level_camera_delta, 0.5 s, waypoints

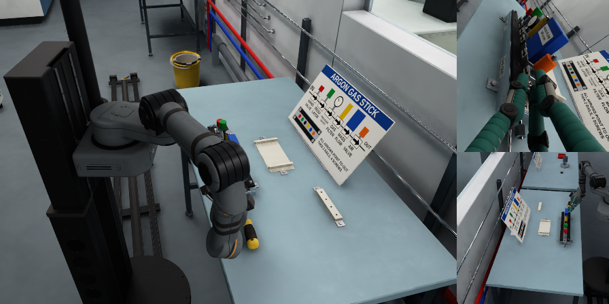R 18 773 909, 10 16 98, 2 -99 16, 13. Base. Camera 846, 0 59 81, 100 0 0

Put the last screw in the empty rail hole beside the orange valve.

R501503499500500500497 B500500500
